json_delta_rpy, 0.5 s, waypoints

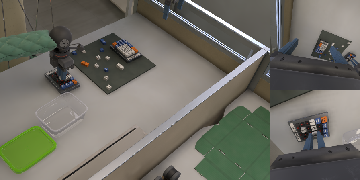R 606 -217 59, 0 0 -100, 98 -19 0, 15. L 821 257 286, 0 0 -100, 0 -100 0, 110. Camera 1389 -928 1088, -35 61 -72, 78 61 13

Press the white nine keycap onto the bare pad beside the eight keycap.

{"right": {"position": {"x": 0.4, "y": 0.4, "z": -10.1}, "rotation": {"roll": -0.1, "pitch": -0.1, "yaw": 0.1}, "grip": 0.10}, "left": {"position": {"x": 0.0, "y": -0.2, "z": -0.1}}}
